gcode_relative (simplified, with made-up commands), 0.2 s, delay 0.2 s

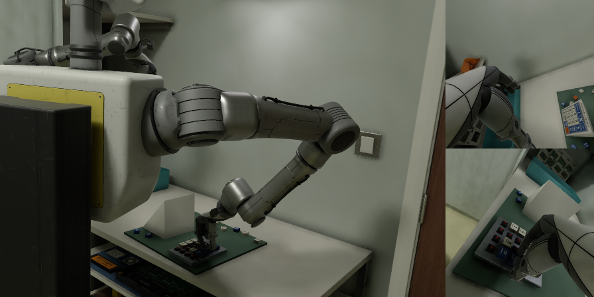R 485 -128 46, 0 0 -100, 49 87 0, 0, tips 18 41 122, 19 62 124, 7 47 80, -11 43 71. L 591 159 493, 0 0 -100, -100 0 0, 104, tips 9 10 133, 25 -112 135, 6 -113 135, -11 -113 131. Base. Camera -667 -537 621, 93 30 -20, 32 -94 7

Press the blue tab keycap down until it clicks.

T1 G91 G1 X-0.1 Y0.6 Z-8.2
T1 M100 (thumb) -0.5 0.9 -1.0
T1 M100 (index) -0.1 -1.0 -2.0
T1 M100 (ring) 0.0 0.0 -1.1
